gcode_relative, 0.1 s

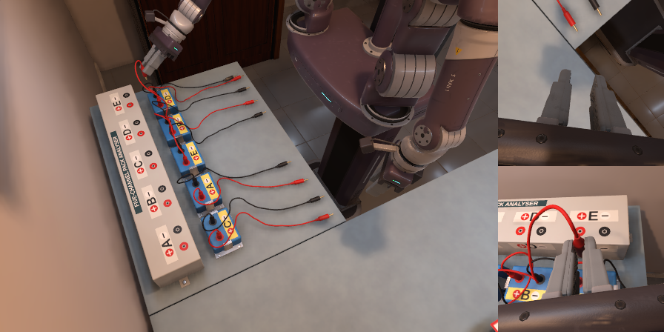R 549 -308 182, 80 17 -57, 21 -98 0, 11. L 177 336 199, 11 -14 -98, -77 -64 0, 25. Base. Camera 613 550 870, -24 -49 -84, -90 43 0

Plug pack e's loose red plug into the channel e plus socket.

T1 G91 G1 X0.1 Y0.5 Z0.2 A0.0 B0.0 C0.0 S0.1
